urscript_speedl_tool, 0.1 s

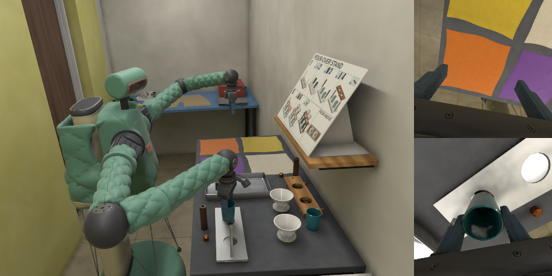R 45 717 1019, 0 100 0, -36 0 -93, 56. L 128 551 1813, 0 100 0, 6 0 -100, 110. Base. Camera 1626, -2 38 93, 100 6 0

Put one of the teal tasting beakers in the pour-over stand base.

speedl(in_tool([0.005, 0.001, 0.037, 0.00, 0.00, 0.00]), a=5) # right
rq_move(136) # right
speedl(in_tool([0.000, 0.000, 0.000, 0.00, 0.00, 0.00]), a=5) # left
rq_move(0) # left
set_base([0.000, 0.000, 0.00])
